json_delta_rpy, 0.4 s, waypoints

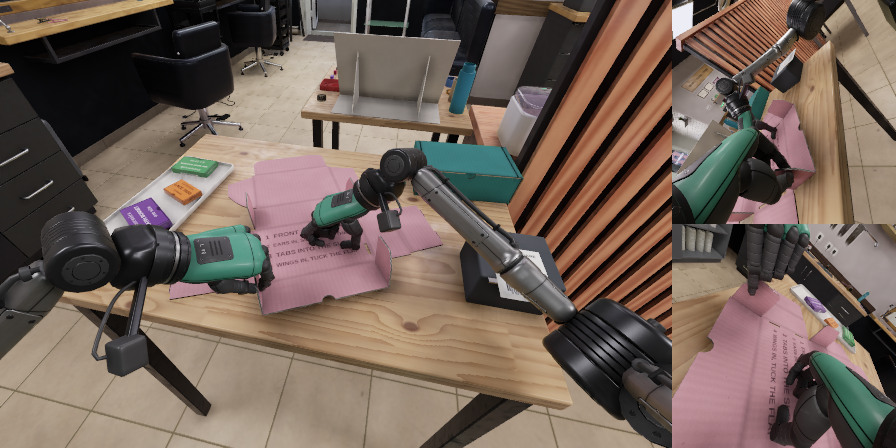R 543 -50 -4, 1 1 -100, 23 97 1, 17, tips 15 24 104, 17 68 105, 7 44 73, -9 41 64, -22 39 58. L 427 75 55, 27 -10 -96, -26 95 -18, 0, tips 15 -40 123, 17 -52 124, 6 -45 63, -10 -42 56, -22 -42 51. Base. Head -6 34. Camera 162 -9 433, 71 -9 -69, -10 -99 2

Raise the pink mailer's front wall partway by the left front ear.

{"right": {"position": {"x": -1.3, "y": -0.8, "z": -14.4}, "rotation": {"roll": -0.4, "pitch": 0.8, "yaw": 0.1}, "grip": 0.21, "thumb": {"thumb_x": 1.6, "thumb_y": -1.6, "thumb_z": 2.2}, "index": {"index_x": -1.1, "index_y": 2.9, "index_z": 2.7}, "middle": {"middle_x": 0.0, "middle_y": 0.0, "middle_z": -0.7}, "ring": {"ring_x": 0.0, "ring_y": 0.0, "ring_z": 0.1}, "little": {"little_x": 0.2, "little_y": 0.5, "little_z": -0.6}}, "left": {"position": {"x": 37.8, "y": 6.1, "z": 13.3}, "rotation": {"roll": -3.9, "pitch": 11.7, "yaw": -0.5}, "thumb": {"thumb_x": 4.0, "thumb_y": -29.2, "thumb_z": -15.2}, "index": {"index_x": 5.9, "index_y": 27.7, "index_z": -16.4}, "middle": {"middle_x": 0.0, "middle_y": 0.0, "middle_z": -0.1}, "ring": {"ring_x": 0.2, "ring_y": 0.1, "ring_z": 0.2}, "little": {"little_x": 0.6, "little_y": 0.5, "little_z": 0.2}}, "base": {"forward": 0.0, "left": 0.1, "turn_left": 0.0}}
